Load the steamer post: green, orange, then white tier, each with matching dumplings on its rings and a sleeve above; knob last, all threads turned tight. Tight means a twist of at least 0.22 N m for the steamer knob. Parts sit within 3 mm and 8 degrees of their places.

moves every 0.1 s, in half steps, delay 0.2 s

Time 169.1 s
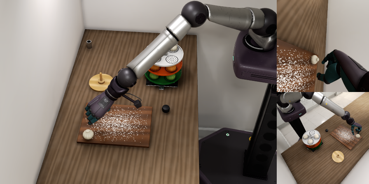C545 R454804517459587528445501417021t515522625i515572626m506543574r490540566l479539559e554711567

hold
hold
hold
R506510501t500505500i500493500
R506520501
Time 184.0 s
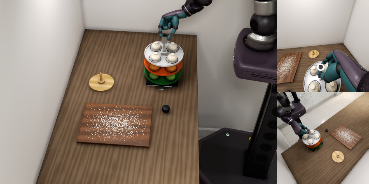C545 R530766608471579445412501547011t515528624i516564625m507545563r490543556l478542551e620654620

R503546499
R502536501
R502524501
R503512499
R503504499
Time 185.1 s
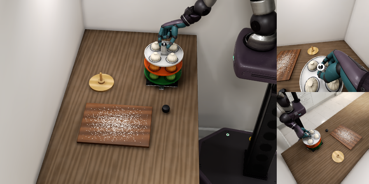C545 R530778608471579445412501547012t516527624i516564625m507545563r490543556l478542551e608659628

Rt500493500i500509500m500500502r500499501l500499501
Rt500485500i500516500m500499506r500499502l501497503
Rt499489500r500498506l500499504
Ri500507500m500500506r500499504l500499503
Rm499500506l501500505
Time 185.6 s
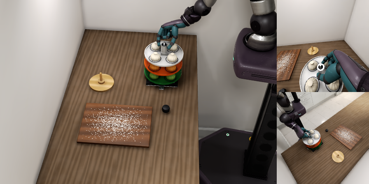C545 R530778608471579445412501547025t516519624i515574626m507544565r490542557l478540552e608659628

Rr500498503
R503496502r500498503l501500504
R506486509503498499500m500500501r500499503l500500502
R509472515504494498500
R511456521507488497500r500501501
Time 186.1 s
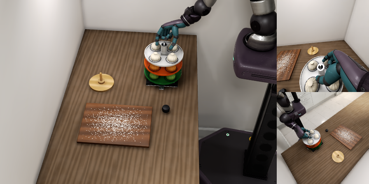C545 R530777608471579445412501547035t515512624i515581626m506544573r490539563l479539558e608659628

R510452518509484496500r500501501
R504458505509484496500r500501501
R496470484511484497500
R489482453512480496500r500500501
R485494428516476496500
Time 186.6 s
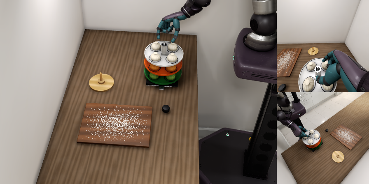C545 R532770612478582447408501540035t515512624i515581626m506544574r490540565l479539559e619656626

R485506406520470494500
R486516396522466495500
R490524390524464496500
R494532391523464497500
R498536391524464498500
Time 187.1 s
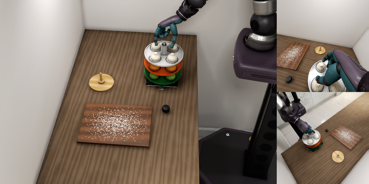C545 R529769596491589455402500521035t515512624i515581626m506544574r490540566l479539559e616655622

R501540395523464500500e434502424
R504542402522466502500e438506418
R507546408522468502500e442510415
R509554412523466505500e442516403
R511562413525464506500e442522392
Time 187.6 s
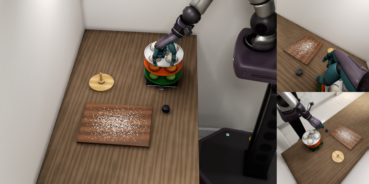C545 R528778573502596471400500494035t515512624i515581626m506544574r490540566l479539559e601656609

R512572418524464507500
R514580427524464507500
R514586443523466509500
R513586459520468510500
R510570476514478508500
